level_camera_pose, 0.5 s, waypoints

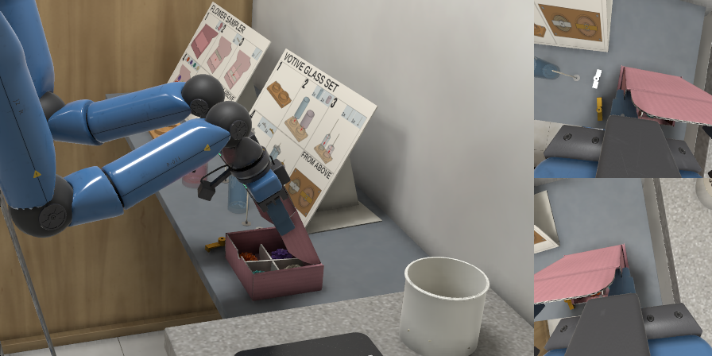R 64 707 1378, 45 88 16, 34 0 -94, 1. L 14 708 1514, 45 88 16, 34 0 -94, 1. Base. Camera 848, 2 41 91, 100 -5 0
R516677595545588516534500406001 L504677629545588516534500406001 B500500500

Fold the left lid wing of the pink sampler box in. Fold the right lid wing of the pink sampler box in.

R510684593569568525531503405000 L498684626569568525537498407000
